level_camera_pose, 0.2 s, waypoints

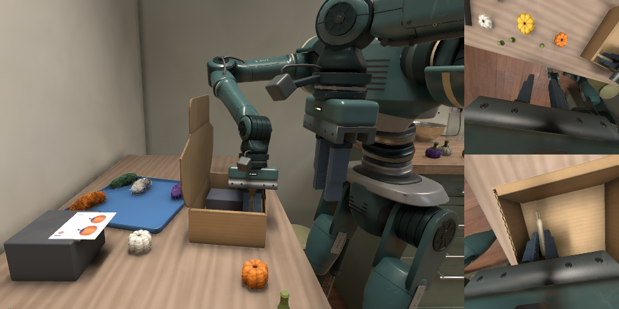R 52 310 589, -1 98 -21, -100 0 8, 12. L 135 139 362, -1 100 1, -9 -1 100, 30. Base. Camera 337, 1 26 97, 100 -2 0
R513578397499598479400500508012 L534535340499600501491499600030 B500500500

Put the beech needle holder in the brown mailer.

R513578397499598479400500508010
